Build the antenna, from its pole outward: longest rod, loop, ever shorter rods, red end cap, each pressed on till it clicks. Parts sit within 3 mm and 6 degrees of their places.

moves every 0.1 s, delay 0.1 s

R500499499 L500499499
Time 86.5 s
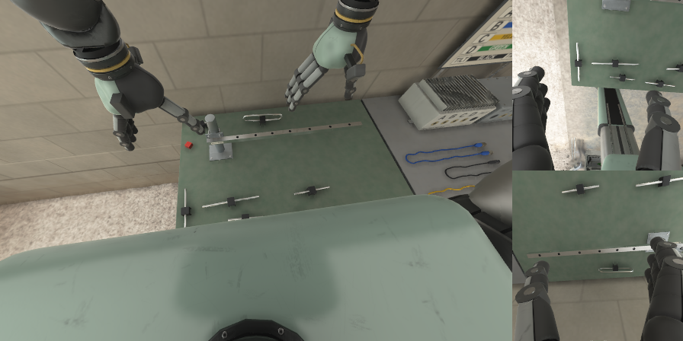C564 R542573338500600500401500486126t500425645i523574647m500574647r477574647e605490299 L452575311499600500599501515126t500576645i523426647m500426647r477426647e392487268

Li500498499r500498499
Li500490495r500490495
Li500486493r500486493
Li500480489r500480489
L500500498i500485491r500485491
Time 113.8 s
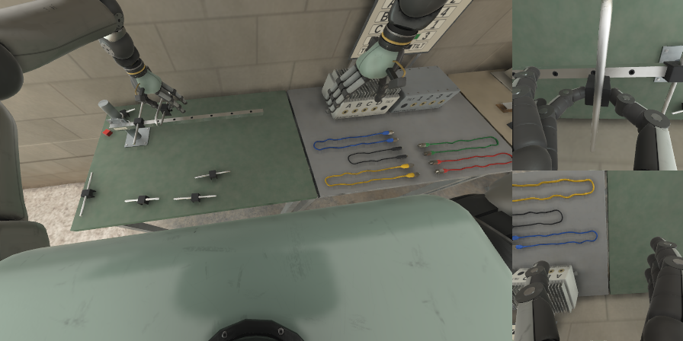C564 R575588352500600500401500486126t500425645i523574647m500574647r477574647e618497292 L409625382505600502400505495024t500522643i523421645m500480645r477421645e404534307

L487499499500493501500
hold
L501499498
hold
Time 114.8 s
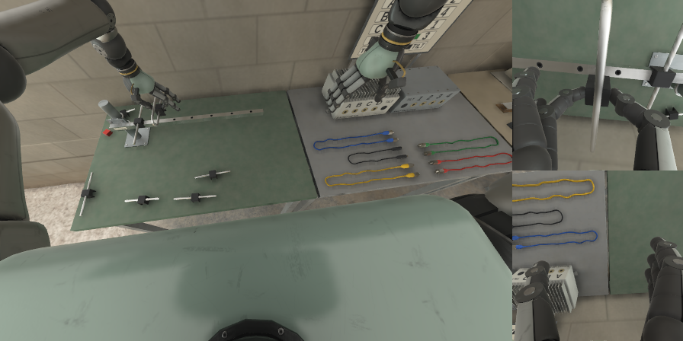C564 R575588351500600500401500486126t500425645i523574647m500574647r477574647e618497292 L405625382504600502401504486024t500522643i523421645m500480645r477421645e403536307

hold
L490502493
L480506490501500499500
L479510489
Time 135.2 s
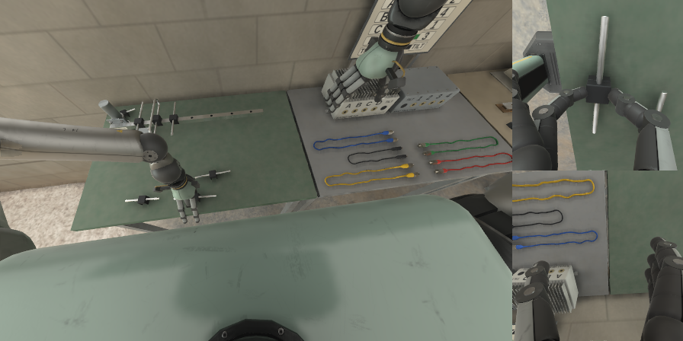C564 R575588352500600500401500486126t500425645i523574647m500574647r477574647e618497293 L440666302500600497492503600024t500522644i523404634m500480645r477403634e380551291

Li500507504
Li500507504
Li500507504r500505503
Li500507504r500505503
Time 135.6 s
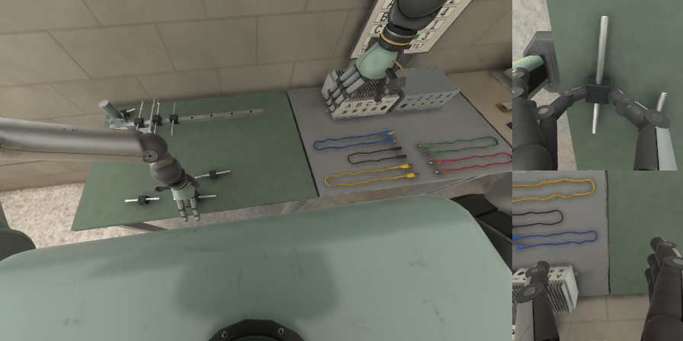C564 R575588352500600500401500486126t500425645i523574647m500574647r477574647e618497293 L440666302500600497492503600024t500522643i523412640m500480645r477410639e380551291

Li500507504r500505503
hold
Li500503501r500503501
hold
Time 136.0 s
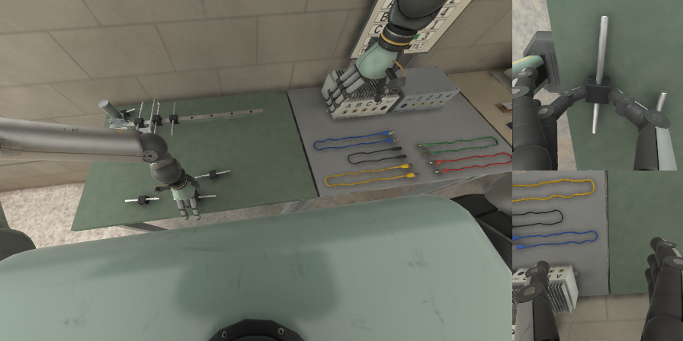C564 R575588352500600500401500486126t500425645i523574647m500574647r477574647e618497293 L440666302500600497492503600024t500522643i523420644m500480645r477415642e380551291

Li500502500r500503501
Lr500504502
hold
L500494500500499500500
L499483502500497500500
L498475511500492500500
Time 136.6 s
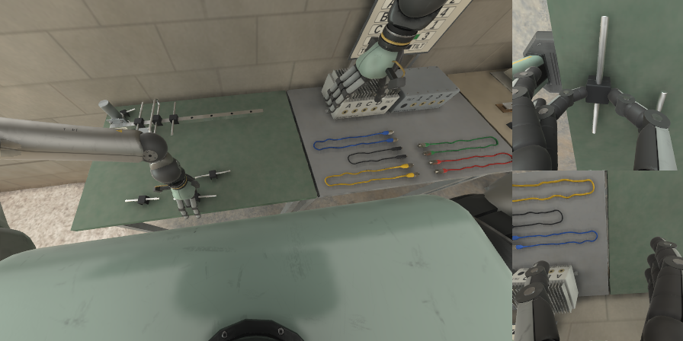C564 R575588352500600500401500486126t500425645i523574647m500574647r477574647e618497293 L440665303500600497491503600024t500522643i523423645m500480645r477421645e380551291

L495474525501484500500e500481500
L492474537501477500500
L491474543500475500500
L491474546500474500500
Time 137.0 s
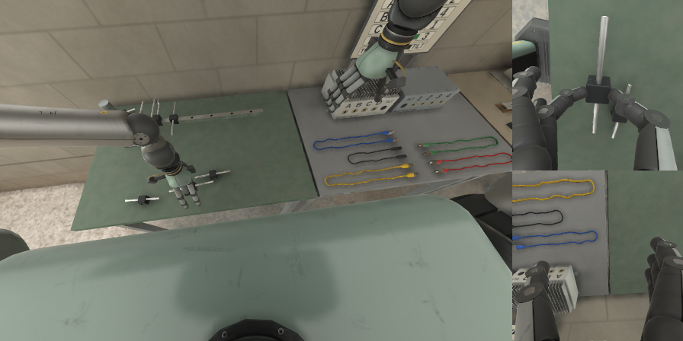C564 R575588352500600500401500486126t500425645i523574647m500574647r477574647e618497293 L438654313500600498470502595024t500522643i523423645m500480645r477421645e379543290

L491474546500474500500
L491475545501474500500
L491475545501475500500e511489510
L491475545500475500500e515488513
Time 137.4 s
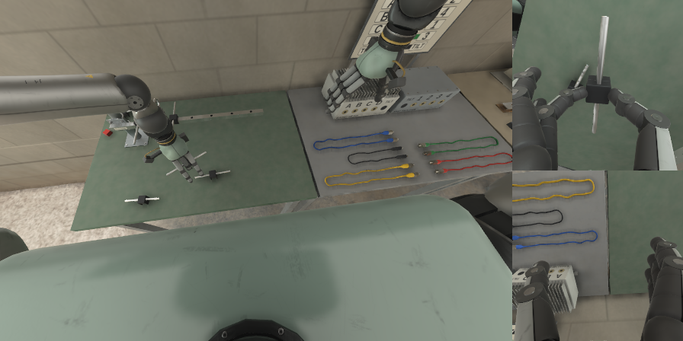C564 R575588352500600500401500486126t500425645i523574647m500574647r477574647e618497293 L434643333501600499435502576024t500522643i523423645m500480645r477421645e382538292

L493475547501474500500
L495477547501474500500
L496478547500475499500
L500481548500474499500e534493524
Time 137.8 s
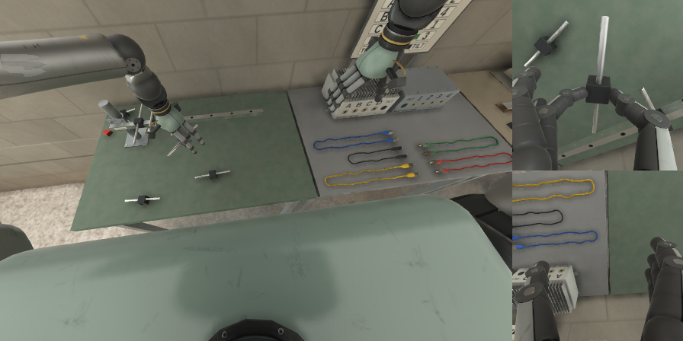C564 R575588352500600500401500486126t500425645i523574647m500574647r477574647e618497293 L431633354502600500411501546024t500522643i523423645m500480645r477421645e389534298

L505484548500474500500e542491526
L510487546501476500500e545498526
L514492542501478499500
L515498533501481500500
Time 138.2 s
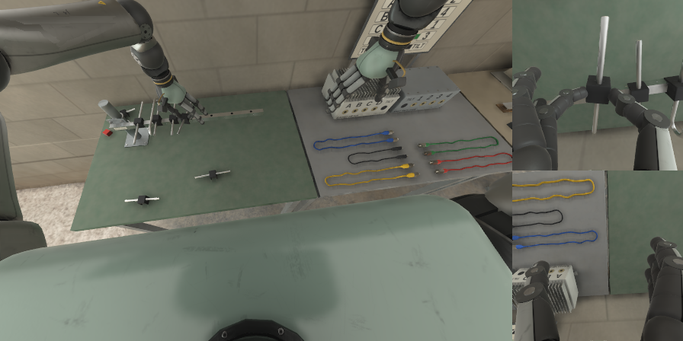C564 R575588352500600500401500486126t500425645i523574647m500574647r477574647e618497292 L433626375503600501400503509024t500522643i523423645m500480645r477421645e405532308

L512499524501486500500
L507499515501491500500
hold
hold
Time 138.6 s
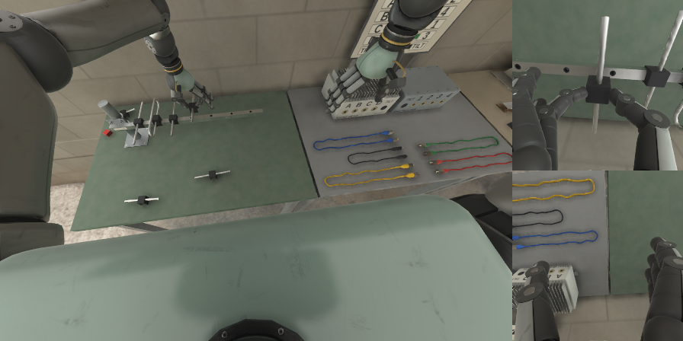C564 R575588351500600500401500486126t500425645i523574647m500574647r477574647e618497292 L438626387503600502401503487024t500522643i523423645m500480645r477421645e419536314

hold
hold
hold
hold
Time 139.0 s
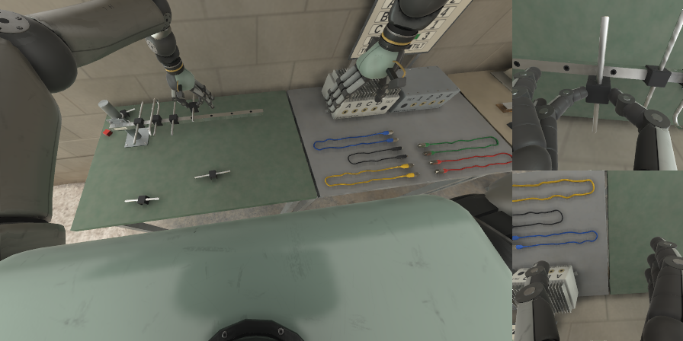C564 R575588351500600500401500486126t500425645i523574647m500574647r477574647e618497292 L438626387503600502401503486024t500522643i523423645m500480645r477421645e420536314

L500499498
L500499497
hold
hold
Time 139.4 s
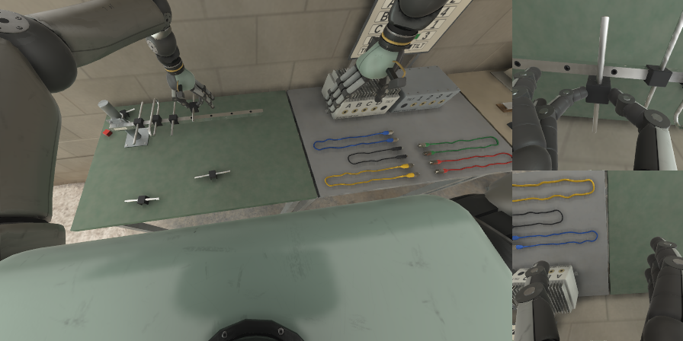C564 R575588351500600500401500486126t500425645i523574647m500574647r477574647e618497292 L439626387503600502401503486024t500522643i523423645m500480645r477421645e420536314

hold
L491503495500500499500
L484507491
L483510490
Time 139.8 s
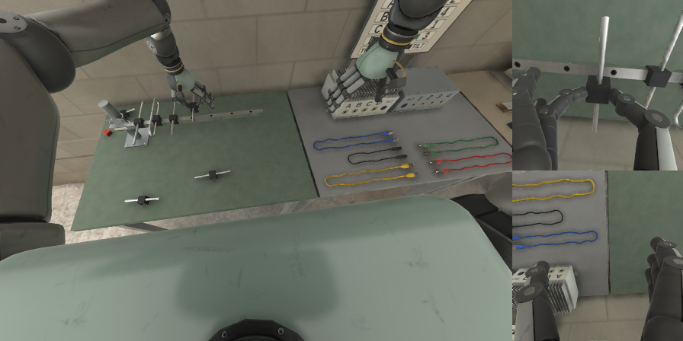C564 R575588351500600500401500486126t500425645i523574647m500574647r477574647e618497292 L437626387503600502401503486024t500522643i523423645m500480645r477421645e418536314

L487511492500500499500
L493511495
L497511497
L500510498
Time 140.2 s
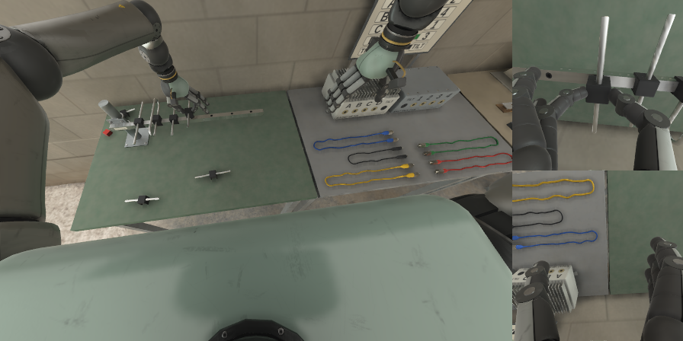C564 R575588351500600500401500486126t500425645i523574647m500574647r477574647e619497292 L432631384504600502401505486024t500522643i523423645m500480645r477421645e413538312

L500509499
L499508499
L499506498
L499503498
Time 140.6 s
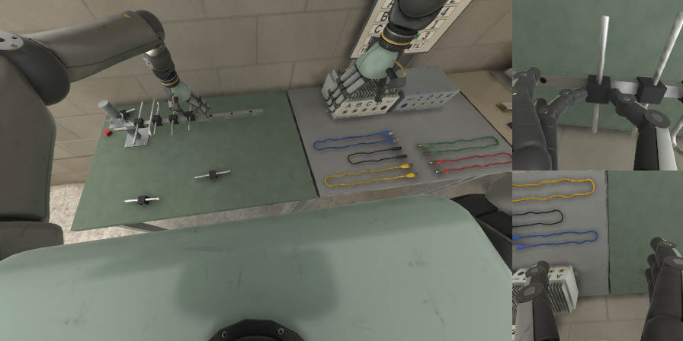C564 R575588351500600500401500486126t500425645i523574647m500574647r477574647e618497292 L432636384504600502401504486024t500522643i523423645m500480645r477421645e413541313

L499501498
hold
hold
hold
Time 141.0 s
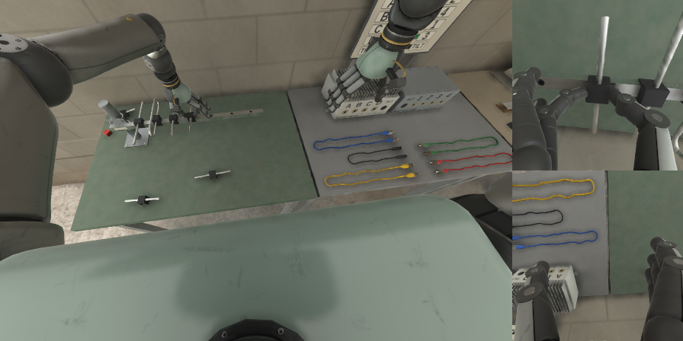C564 R575588351500600500401500486126t500425645i523574647m500574647r477574647e618497292 L432637384504600502401504486024t500522643i523423645m500480645r477421645e413542313

hold
hold
L498499498
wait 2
L498503498
L498508498
L498510498
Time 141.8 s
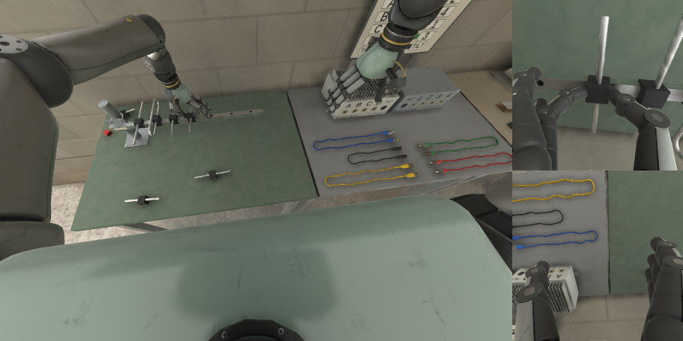C564 R575588351500600500401500486126t500425645i523574647m500574647r477574647e618497292 L432637384504600502401504486024t500522643i523423645m500480645r477421645e413542313

L498513498
L498515499t500465481r500501500
L498516499t500464480
hold
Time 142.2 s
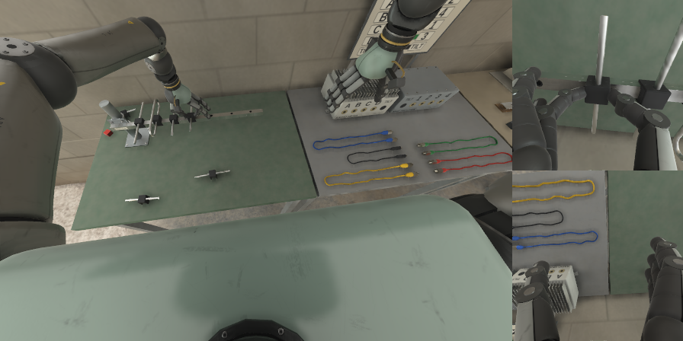C564 R575588352500600500401500486126t500425645i523574647m500574647r477574647e617498294 L431638386504600503401505486024t500521642i523423645m500479645r477422645e413543314

hold
L498510498
L498505498
L498501498
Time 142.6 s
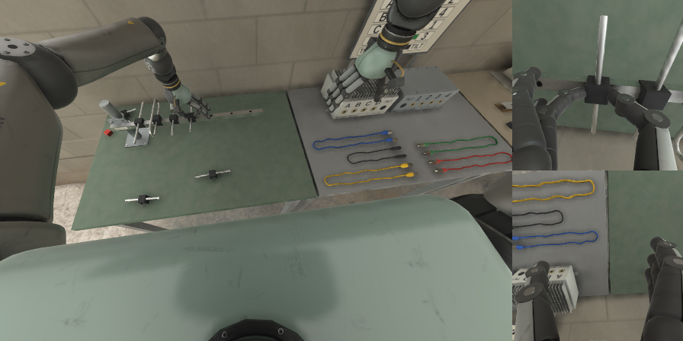C564 R575588352500600500401500486126t500425645i523574647m500574647r477574647e617497294 L431638385504600503401505486024t500521642i523423645m500479645r477423645e413543314

L499497498
L499496498
hold
hold
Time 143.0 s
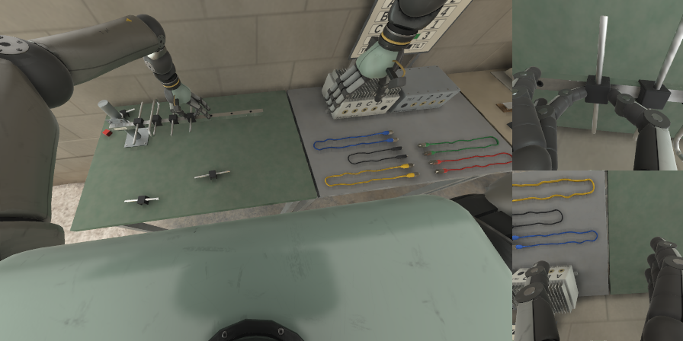C564 R575588352500600500401500486126t500425645i523574647m500574647r477574647e618497292 L432637384504600502401505486024t500521643i523423645m500479646r477423645e413542312

hold
L498498499t500471486m500544474
L498499499t500490497m500517495
Lt500501500m500501500
Lm500500499
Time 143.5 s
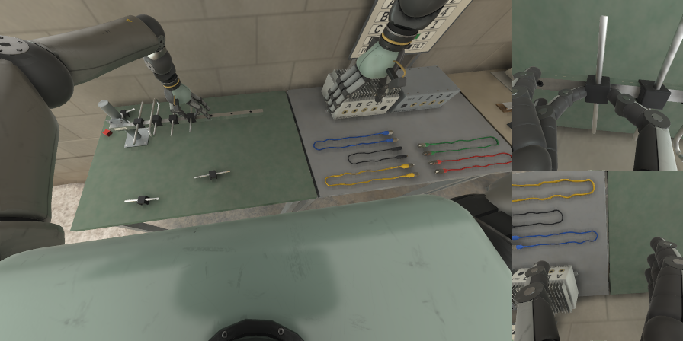C564 R575588351500600500401500486126t500425645i523574647m500574647r477574647e618497292 L432637384504600502401505486025t500522643i523423645m500479646r477423645e413542313

Lt500501500m500501500
L499498498m500501500
L499487498t500503500i500497499m500499500r500497499
L501476495500502500500t500509500i500490495m500494499r500490495
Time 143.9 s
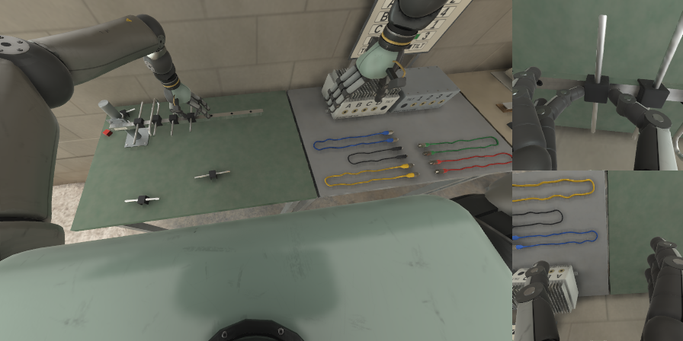C564 R575588352500600500401500486126t500425645i523574647m500574647r477574647e618497292 L432637384504600502401504486030t500523643i523423645m500475647r477423645e413542313

L506473483500512501500t500512501i500486493m500489499r500484491e488478493
L512479468500523501500t500514501i500486492m500488500r500484491e479477488
L516486456500529501500t500514501i500488492m500488500r500487491e475481485
L519493450500531501500t500509501i500489492r500490492e477485485
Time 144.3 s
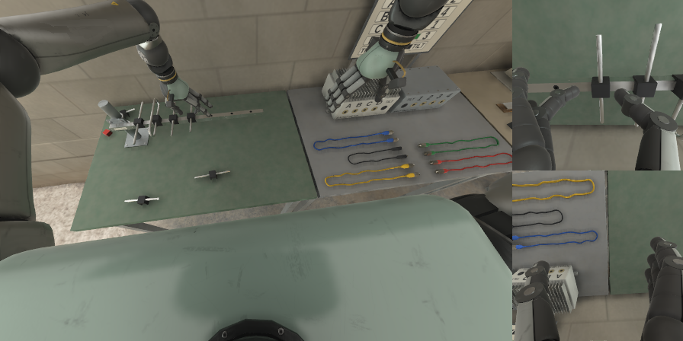C564 R575588351500600500401500486126t500425645i523574647m500574647r477574647e618497292 L434627377503600502400503504049t500533644i523410639m500467646r477408638e406534309

L519503449500532501500i500491493e482492488
L519511450499533501500
L518521453499532501500r500498498
L517527457499532500500t500501500
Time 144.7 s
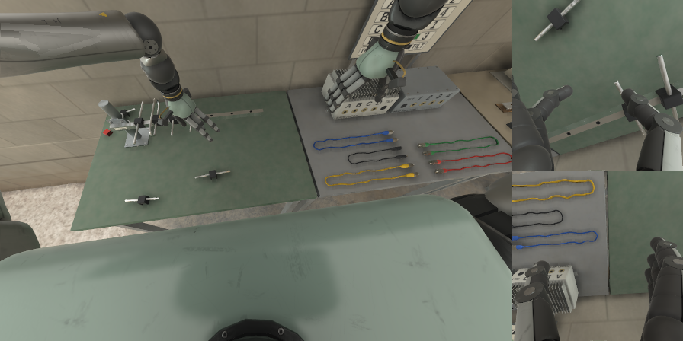C564 R575588352500600500401500486126t500425645i523574647m500574647r477574647e618497293 L443628357502600500414501550065t500542645i523399630m500459646r477399630e397529303

L516532459499532500500
L515534462499531500500
L513534464499529500500
L512529469500526499500e505512505
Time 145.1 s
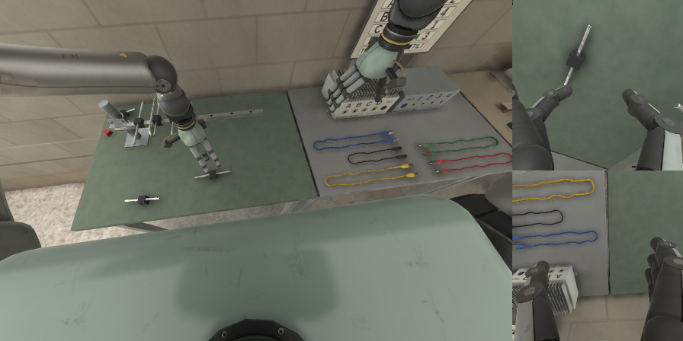C564 R575588352500600500401500486126t500425645i523574647m500574647r477574647e618497293 L450642339501600498447502585065t500542645i523398630m500459646r477398629e396534303

L509523475500520499500
L506516482500514500500
L503508490500508500500
hold
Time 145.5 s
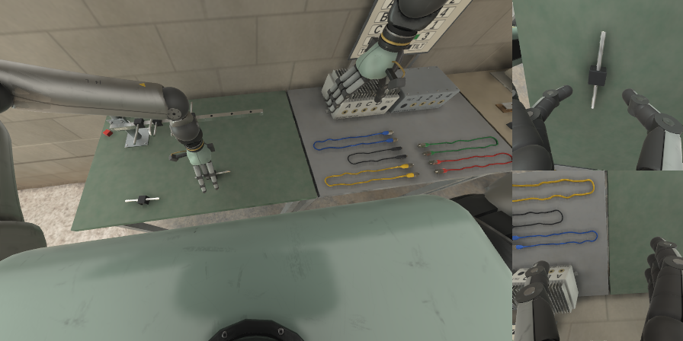C564 R575588352500600500401500486126t500425645i523574647m500574647r477574647e618498293 L454652328500600498476502597066t500542645i523398630m500459646r477398629e397539305

hold
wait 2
L500500500
hold
hold
